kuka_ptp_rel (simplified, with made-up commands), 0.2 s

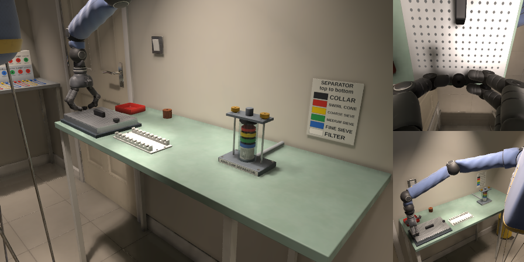R joints 78 3 -106 57 -70 -2 4, 876 83 896, 0 0 -100, -78 62 0, 34, tips 0 -29 158, 15 28 160, -15 27 160. Torso joints 931. Base. Camera -481 -652 1267, 94 12 -32, 13 -99 0

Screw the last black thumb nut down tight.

PTP_REL {A1 1.86, A2 -0.62, A3 -4.35, A4 0.83, A5 2.55, A6 3.28, A7 -20.52}
